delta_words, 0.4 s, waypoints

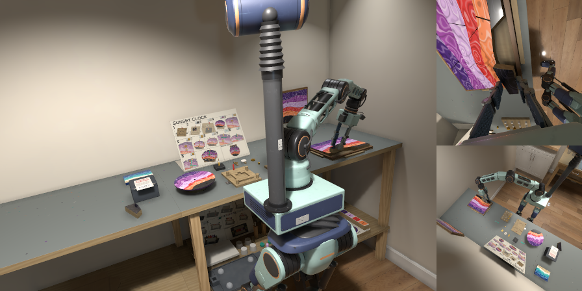R 587 571 1478, -31 95 6, 41 19 -89, 37. Base. Camera 648, -3 33 94, 99 11 0

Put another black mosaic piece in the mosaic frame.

R down 10 near 1 tipaway 0 close 37 B500500500
